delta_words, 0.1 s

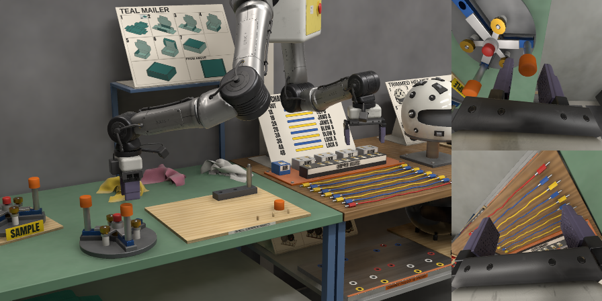R 422 451 1875, 6 100 3, -100 5 5, 94. L -258 503 1541, 1 100 0, 35 0 -94, 38. Base. Camera 672, 0 25 97, 100 2 0

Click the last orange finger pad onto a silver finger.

R right 1 L right 47 up 9 away 33 cw 5 open 8 B500500500
